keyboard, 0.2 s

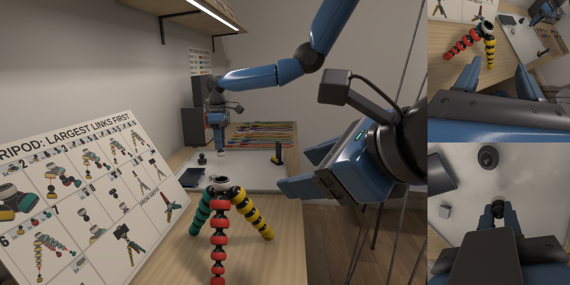R 3 269 943, -1 100 -8, 30 7 95, 20. L 113 142 337, -41 45 79, 71 -39 59, 60. Base. Camera 1167, -2 26 96, 100 8 0

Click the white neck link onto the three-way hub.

R> d11 r28 s48 k15 x20 L> a14 r1 w52 i2 e9 j6 x3
